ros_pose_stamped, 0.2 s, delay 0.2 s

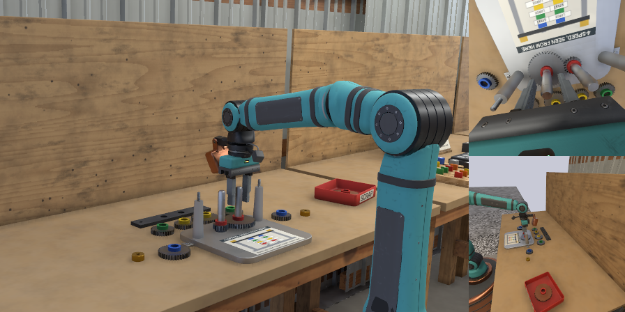R 581 -123 91, 0 0 -100, 4 100 0, 44. Camera -459 1051 525, 66 -73 -20, -74 -67 3
pose: {position: {x: 0.5812, y: -0.1227, z: 0.0906}, orientation: {x: -0.019, y: -1.000, z: -0.001, w: 0.002}}
gripper: {position: 0.0438}

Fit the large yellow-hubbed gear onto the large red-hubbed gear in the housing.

pose: {position: {x: 0.6187, y: -0.1238, z: 0.1587}, orientation: {x: -0.019, y: -1.000, z: -0.001, w: 0.002}}
